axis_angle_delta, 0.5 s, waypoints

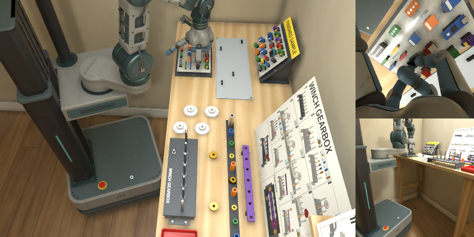R 473 -7 842, 1 0 -100, 93 -36 0, 84, tips 0 -126 136, 14 0 153, 0 -23 110, -14 0 153. Base. Camera 114 -912 1725, 17 57 -81, 96 -29 -1

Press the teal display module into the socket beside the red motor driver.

position: 0.0 0.0 0.0; rotation: -0.09 0.99 0.06 0.3; thumb: 0.0 0.0 0.0; index: 0.5 0.0 -0.1; middle: 0.0 0.0 0.0; ring: -0.5 0.0 -0.1
base: 0.0 0.0 0.0
